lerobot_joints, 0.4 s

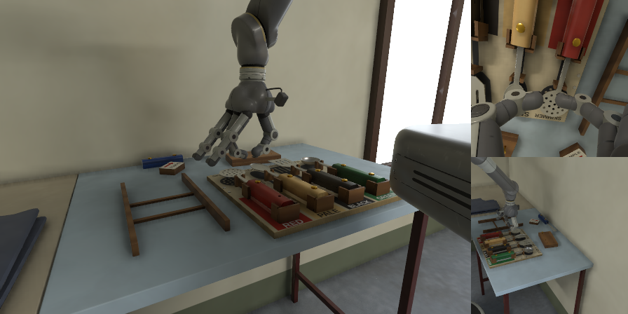R joints -31 28 8 110 -13 49 -99, 450 324 84, -4 5 -100, -56 83 6, 16, tips 0 -21 158, 30 123 158, 0 18 160, -30 123 158. Torso joints 718. Camera -166 371 248, 97 -2 -26, -3 -100 -2
{"j1.pos": -31.2, "j2.pos": 28.1, "j3.pos": 7.8, "j4.pos": 110.4, "j5.pos": -12.9, "j6.pos": 48.9, "j7.pos": -98.9, "grip.pos": 10, "thumb_x.pos": 0.0, "thumb_y.pos": -20.9, "thumb_z.pos": 157.5, "index_x.pos": 30.3, "index_y.pos": 123.4, "index_z.pos": 158.2, "middle_x.pos": 0.0, "middle_y.pos": 18.2, "middle_z.pos": 159.9, "ring_x.pos": -30.3, "ring_y.pos": 123.1, "ring_z.pos": 158.5, "t1.pos": 718.3}

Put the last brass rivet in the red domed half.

{"j1.pos": -28.1, "j2.pos": 38.4, "j3.pos": 6.1, "j4.pos": 92.9, "j5.pos": -15.1, "j6.pos": 57.4, "j7.pos": -106.8, "grip.pos": 11, "thumb_x.pos": 0.0, "thumb_y.pos": -21.1, "thumb_z.pos": 157.7, "index_x.pos": 30.3, "index_y.pos": 125.6, "index_z.pos": 155.9, "middle_x.pos": 0.0, "middle_y.pos": 18.8, "middle_z.pos": 160.3, "ring_x.pos": -30.3, "ring_y.pos": 125.2, "ring_z.pos": 156.5, "t1.pos": 717.8}
